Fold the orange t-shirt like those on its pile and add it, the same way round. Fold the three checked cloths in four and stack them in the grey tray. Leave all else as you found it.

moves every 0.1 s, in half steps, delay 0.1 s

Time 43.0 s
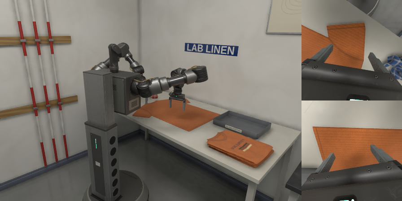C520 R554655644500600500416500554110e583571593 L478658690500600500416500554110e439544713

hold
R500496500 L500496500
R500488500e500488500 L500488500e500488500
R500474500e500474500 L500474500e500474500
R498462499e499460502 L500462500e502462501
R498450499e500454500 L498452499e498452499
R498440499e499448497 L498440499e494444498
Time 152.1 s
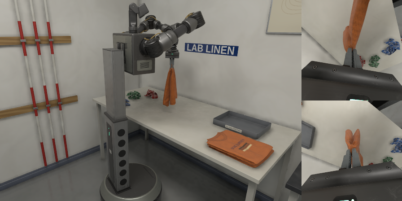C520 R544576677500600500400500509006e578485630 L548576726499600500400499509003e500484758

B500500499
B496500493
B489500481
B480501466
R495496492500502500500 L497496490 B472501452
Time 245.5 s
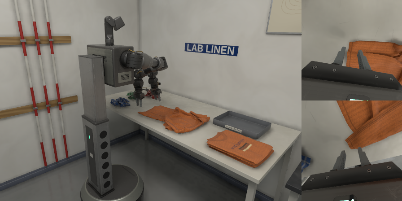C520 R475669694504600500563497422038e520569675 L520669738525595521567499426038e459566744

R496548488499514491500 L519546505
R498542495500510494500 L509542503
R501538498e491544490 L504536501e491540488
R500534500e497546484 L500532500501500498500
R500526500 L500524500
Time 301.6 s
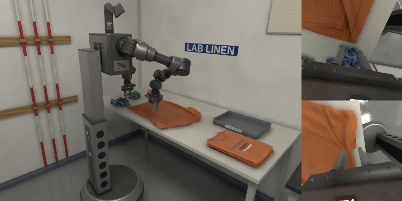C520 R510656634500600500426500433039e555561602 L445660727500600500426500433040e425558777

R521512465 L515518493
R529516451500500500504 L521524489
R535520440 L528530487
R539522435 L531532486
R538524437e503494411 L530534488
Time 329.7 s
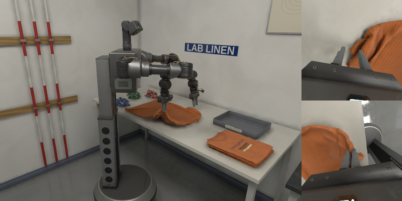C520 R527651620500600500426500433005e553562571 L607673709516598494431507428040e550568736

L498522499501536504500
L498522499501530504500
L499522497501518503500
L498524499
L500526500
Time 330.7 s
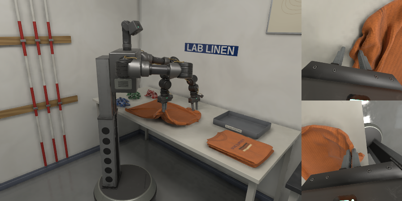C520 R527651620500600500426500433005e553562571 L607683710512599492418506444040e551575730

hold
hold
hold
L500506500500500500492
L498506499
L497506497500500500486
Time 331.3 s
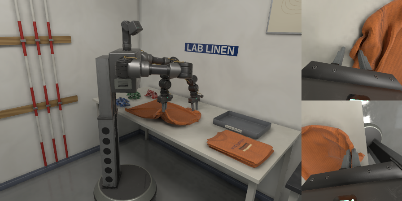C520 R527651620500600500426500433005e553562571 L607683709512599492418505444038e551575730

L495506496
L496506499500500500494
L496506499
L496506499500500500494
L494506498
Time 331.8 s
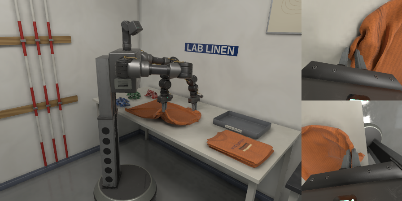C520 R527651620500600500426500433005e553562571 L606683709512599491417505444014e551575730

L494506498503500499493
L495506496502500501493
L494506498
L496506499500500500500
hold
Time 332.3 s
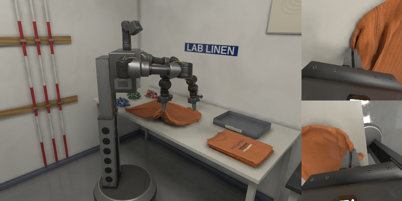C520 R527651620500600500426500433005e553562571 L605683708512599492417505444005e551575730

hold
hold
L498500499
Re500484506 L500494500501500498500
R499500497 L503484503504498495500
R499500497e501476504 L506472507507498494495
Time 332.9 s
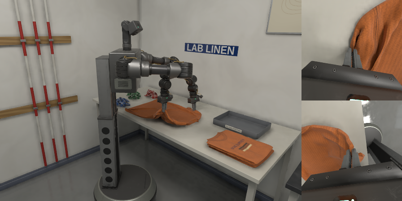C520 R527651620500600500426500433005e554560572 L605683708513599492417506444004e551574732

R496502494e501482503 L510462508507496492500
R498504493e502478501 L514456507508496490500
R497504490e500484500 L518460509510496489500
R498506489e501484496 L521462512510496489500
R498506489499498502500 L525468513511494487500
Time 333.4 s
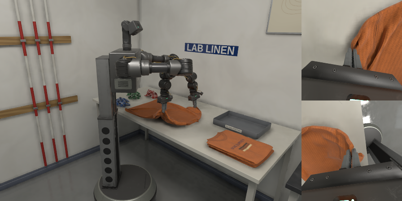C520 R526652619500600500426500433005e553557572 L608675710520598498420515442003e551568734

R498508487497498503500 L529468515513494483500
R499510485496500505500 L533472514513492481500e499494502
R498512482496500505500 L539472516516492480500e501504498
R499512480496500505500 L543476518515492482500e499510497
R499512480496500505500 L545478517515494482500
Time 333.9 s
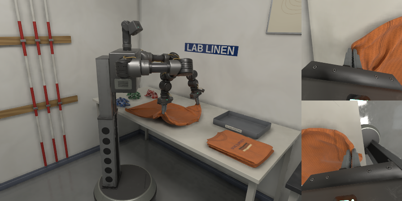C520 R526654616497600498426496433005e554557571 L615668713532594509426531440003e551566734

R501514481496500505500 L543482516513494483500
R500514483496500505500 L539486514510494484500
R501510485 L530490511507496488500
R500506489497500501500 L519496507505496491500
R499502496 L509498503504498495500
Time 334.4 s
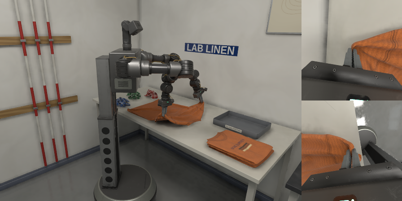C520 R526657612494600495426492433005e554559568 L624664717542589519433545441003e552567731

hold
hold
hold
hold
hold
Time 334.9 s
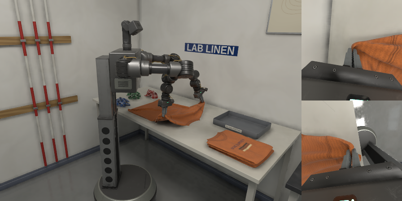C520 R526657611494600494426491433005e554559568 L625664717544587521435547441003e553567730

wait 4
R500502500 L500502500
R499508497 L500504500
R499516497 L499510497
R498524495 L500514494
R500530494 L502520490
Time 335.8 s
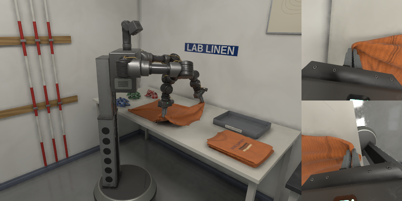C520 R526659611494600494426491433005e554562568 L625665717544587521435547441003e553568730

R501534492 L504524489
R503534491 L505526487
R502534488 L505524487
R505532487 L506522485
R503530486 L508522484
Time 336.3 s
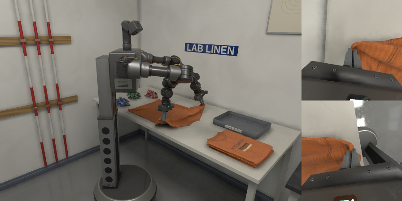C520 R526666609494600494426491433005e553567566 L626670714544587521435547441003e553572726

R507528486 L511520483497500501500
R508526484 L514520480
R512524479 L515520478497500501500
R515522478 L516520474499500502500
R515520478 L517516476499500502500
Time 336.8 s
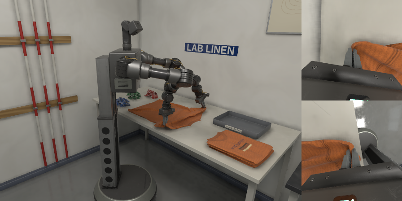C520 R528674605494600494426491433005e553573561 L629676709543588520434546440003e555578718

R512518479 L517514476499500502500
R508512484e500500489 L513510483
R506506489 L508506490
hold
R501500498 L502500501498500499500
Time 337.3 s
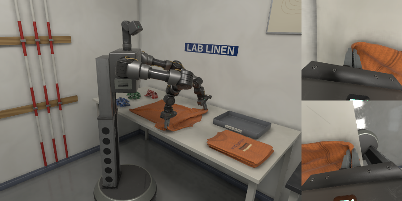C520 R531677601494600494426491433005e552573558 L632678705542589519434544440003e556581711

L500500500
hold
hold
L500500500500500500510
R500500500500500500510 L500500500499500502512
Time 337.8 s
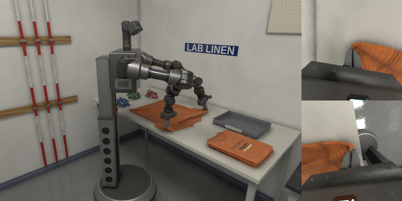C520 R531677601494600494426491433005e552573558 L632678705542589519433544440003e556581712

hold
R500500500500500500525 L500500500499500502517
L500500500497500503500
R500498500500498500507 L500496500497498503508
R500488500503492499500 L499488497495492502500
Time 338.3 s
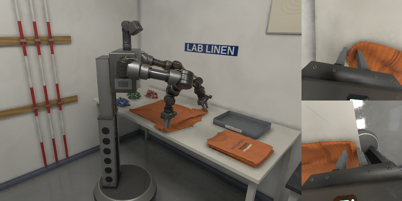C520 R531677601494600494426491433036e552573558 L632678705540590517433541439037e556582711

R500474500503484499500 L498472495493484502500
R503446499505474498500 L495444490489474500500
R505424498505468498504 L495422485487468500503
R507422498506464496500 L494420481487466500500
R509440499506464496500 L491438478487466500500
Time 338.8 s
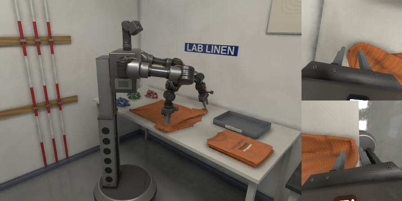C520 R531666601496600496439495421040e553566556 L632668703537591517444536425040e557576713

R515462499505462493500 L491458473488462498500
R523474500505460493500 L491470467488460498500
R529482502505458493500 L490478458486460497500
R534484506505458493500e499478491 L487480453487460495500
R540486508505456491500e498476493 L485482448487460495500
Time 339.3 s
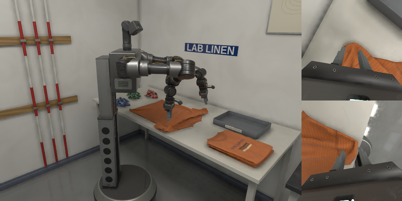C520 R536658601502600500468501405040e553557553 L629659696533593518471528408040e558570712

R543486511505456491500e498482489 L482484444487460495500
R545490512505458491500e498488489 L480488444489460496500
R548490513505458491500 L480490439489458496500
R548494515505458491500 L478494439489460496500
R547496517505458491500 L475496440487460495500
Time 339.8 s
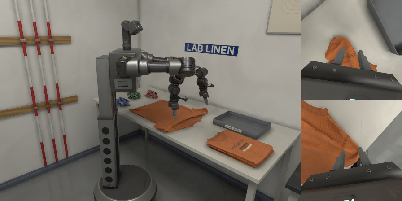C520 R547655604508600506503505400040e553552550 L625655682530593519504519402040e559570705

R548498520503458491500 L475498440487460495500
R549502524502458490500 L474502437488458498500
R550510527500458489500 L470510438490458498500
R553518530500458487500 L465518432489458500500e499510444
R559524532500458487500 L463524431487458500500e498508448
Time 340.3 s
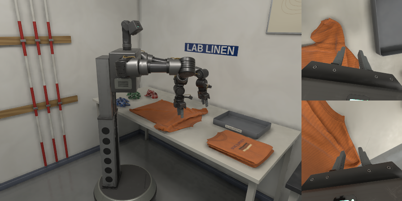C520 R558656609512599511537505407040e553553550 L618656668526594520537509408040e559573695

R561528537500458487500 L462526431488458498500e500502442
R556526538500462489500 L462528435490462498500e496504447
R549526535500468489500 L466528443492468499500e494506451
R535520526501476492500 L475520459494476500500e494510464
R524514517502484494500 L484514473496484501500e494510476
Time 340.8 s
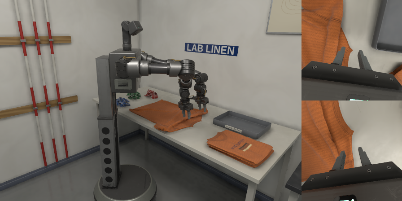C520 R572663617517597515565500424040e554558558 L609663652521596519565501424040e558575681

L491506488e498506489
Le501500498
R500500500
hold
hold
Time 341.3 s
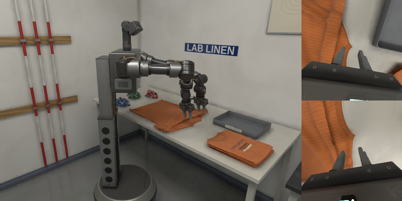C520 R574664618518597516567500426040e554559558 L608664651520596519567500426040e558576680

R501506503 L501506504
R500514506 L499514508
R502528513 L496528516
R501540520500500500497 L496540522500500500497
R502550524 L495552526
R502554524 L496554524
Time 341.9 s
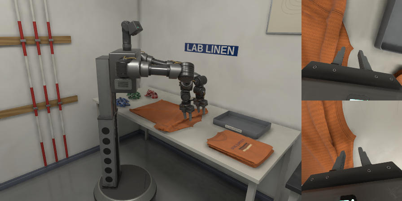C520 R574669621518597516567500426038e554565562 L608669654520596519567500426040e557580683

R503550516 L496550516500500500497
R502544507 L497544509
R499538502 L497540503
R500534500 L500534500
R498528499 L501526498
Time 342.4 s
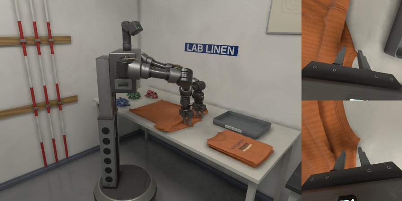C520 R574680623518597516567500426037e553574566 L607680657520596519567501426036e555587682

R500520500 L500520500
R499512502 L500512500
R500506500
L500502500
hold
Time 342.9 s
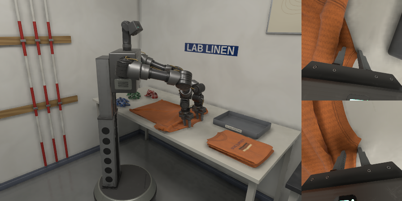C520 R574684623518597517567500426037e552576566 L607684657520596519567500426036e554588680

R500504500
L500502500
hold
R499502502498500499493 L499502502500500500494
R497502503 L497500503
R496502505500500500488 L496500505500500500490
R496502505 L495500507
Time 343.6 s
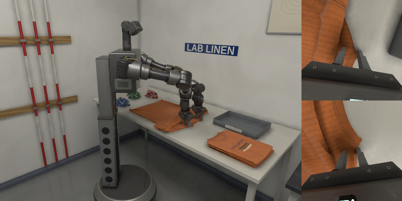C520 R574684624518597516567500426025e552576566 L606684657520596519567500426026e555588681

R496502505500500500494 L495500507500500500493
R494502504 L494500504
R494502504498500499495 L494500504500500500495
R493502506 L495502507
R493502506500500500493 L495502507500500500493
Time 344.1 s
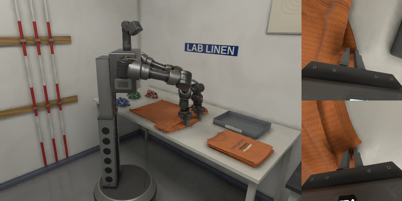C520 R573684625518597516567499426014e552576568 L605684658520596519567500426015e555588684

R493502508500500500493 L493502508500500500493
R493502506 L493500506500500500495
R494502504499500502495
hold
hold
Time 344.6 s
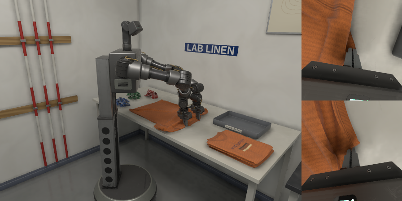C520 R572684626518597516567500426003e552576568 L604684660521596519567500426002e555588686

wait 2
R501500498 L503500499
R502496494500500500500 L504496495
R506490489 L508490490
R509484486 L510484484
R513482481 L514484480
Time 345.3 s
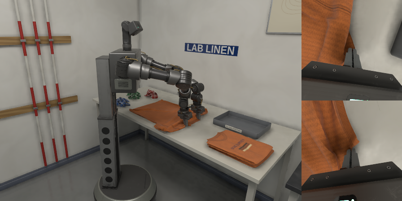C520 R573683625518597516567500426003e552576568 L605683659520596519567500426002e555588685

R516486478 L518486475
R520492475499502497500 L522490474499502497500
R520496473498502495500 L524494470498502493500
R521498472496502492500 L523498472497502490500
R521500472496502492500e499506480 L522500470497502490500
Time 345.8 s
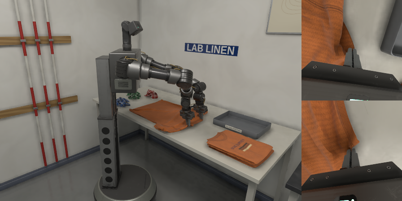C520 R577680620520597515567498425003e553573564 L610680652523596518566498425002e555586678

R520500473496502492500e496516471 L522500470497502490500
R521500472496502492500 L523500466498502493500
R520500469496502492500 L525500467499502491500
R521500467496502492500 L523500466497504490500
R519500471498502493500 L521502472
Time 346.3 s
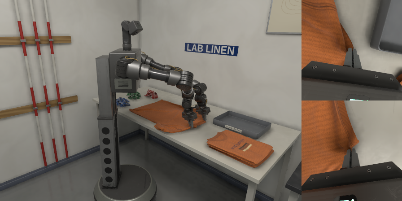C520 R581680613526596512565492425003e552575558 L615680645529594516565492424002e552587668

R517500476498502493500 L518502475498502495500
R512500485 L512500479499500496500
R507500488 L510498484499500496500
L505498493
R501500498498500499500
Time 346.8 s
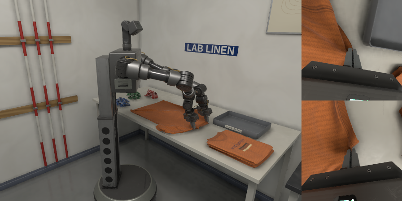C520 R584680608529595511564489424003e552574555 L618680640533593514564489424002e546590656

hold
hold
hold
hold
hold
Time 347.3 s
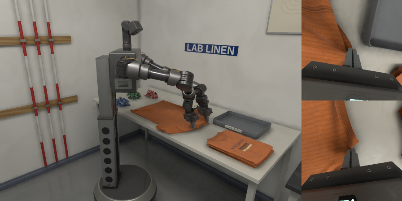C520 R584680608530595510564488424003e552574555 L618680640533593514564489424002e546590656

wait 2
R500502500 L499504497
R501506498 L500506494499502497500
R499512496 L504508484499502496500
R503514492500500500510 L502512490501500496510e491508490
R505510491 L497514490503500499509e497512503
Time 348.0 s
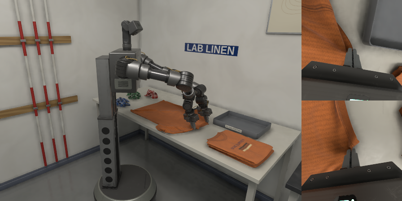C520 R584682608529595510564488424003e552576555 L619681638535593513563487423002e545591654

R509504488500500500522 L499510497504498501518e510510531
R510502491 L507502494e509506522
R510500491500500500509 L507498494500500500514
R507498492502502501500 L503496492499500502500
R503490492501504503500 L501488492499502502500e504496506
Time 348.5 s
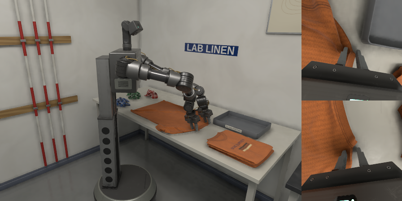C520 R586683606529595510564488424034e552576554 L619683637535593515563489423027e546592657

R498464495502508505500 L496464494501504504500e519490537
R491434497502512507500 L489436500502506507503e530484562
R485414494504516508500 L483416506501506509500e534472566
R479414492503518510503 L478414509501508509500
R480428486503524510500 L474428507503518510500
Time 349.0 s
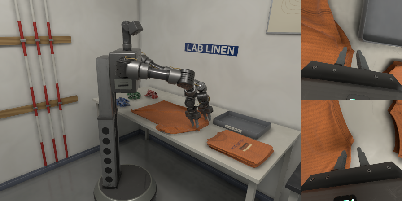C520 R585671604526596510558493419034e552566549 L617671636531594514561492421030e552588668

R478448484502532511505 L471448509505528510500
R475464480502538511500 L465462513506536513500
R472468479502542511500 L464466517505540510504
R467470475503542510500 L459468519505540510500e518470556
R462472469503540510500 L454472521505540510505e522450557
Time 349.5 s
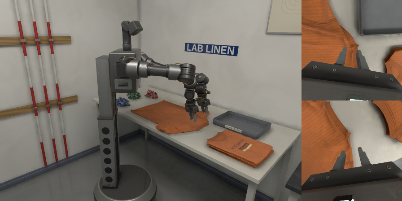C520 R580660600521598507536499407039e552560545 L611660639528595511542498409030e555586678

R460472464505540510500 L445474527508540514500e520436561
R456476463504542512503 L440478529508540514500e514450561
R454478462504542512500 L437478532506540513500e511454562
R452480461502542511504 L436480534506542513503e508454558
R451482459502542511500 L436484536506542513500e506452553
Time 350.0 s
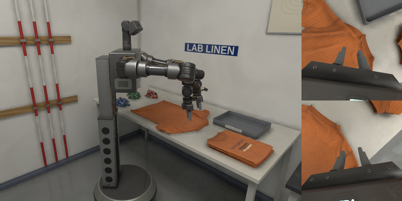C520 R570654593514599504503504400042e550557537 L599654644523597508511505401035e559575692

R449484458503542510500 L434486534506542513500e504448546
R449488458503542510500 L433488533506542513500e502444546
R451492461503542510500 L435490532507540511500e501442537
R452494461502542511503e485492460 L437494532507540511500e502442529
R454496462503542510500 L440498529507542511503e498440523
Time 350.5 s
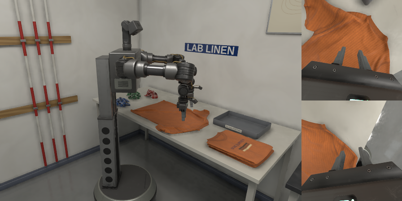C520 R557650582507600503465505407046e545555525 L583650653517598505473510404038e560560705

R454498464502540507500 L440500529505542510500e496450522
R454500464501540504500 L441500527503542510500e495466526
R454500464499540504500 L442500526501544509500e493480536
R455500465499542502500 L442500526502544507500
R453502466499540502500 L442502526500544506500
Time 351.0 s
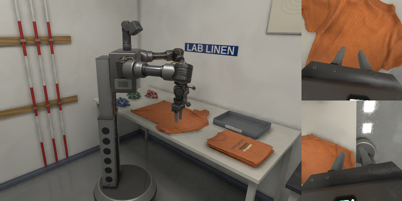C520 R546650574504600502436504424046e541555517 L570650659512599503441510420041e559553711

R454502464499540502500 L442502524502542507500
R452504463499540504500 L443502522502544507500
R452504463499540504500 L441504521502544507500
R450504462501540503500 L440506523500544506500
R450504462499540502500 L440506525500542506500
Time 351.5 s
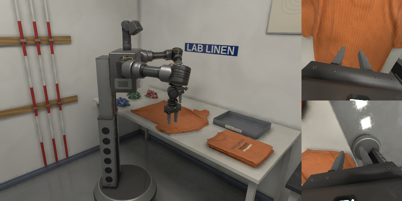C520 R535651565502600501414502449046e536557509 L556650665508600501416507446041e557553718

R450506462499540502500 L440508525502542507500
R449510464499540504500 L438508524502542507500
R450512462499540502500 L439510522502544505500
R449512464499540502500 L439512522502542505500e497510509
R458510470499532502500e480500478 L448512519501536504500e499510504
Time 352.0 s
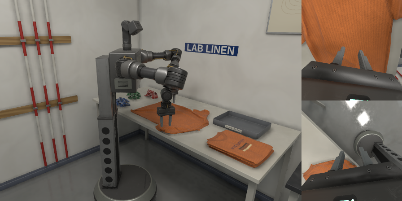C520 R523653557501600500402501480046e530560501 L542652671504600500402503478041e556556722

R465510481501524503500e495478492 L460510515501526504500
R473508488501518503500e519430524 L471506511501520504500
R480506486499516502500e531410543 L477506511501516504500
R487504483497514501500e527422542 L481506510501514503500
R491502488500510500500e513456524 L486504508500510500500
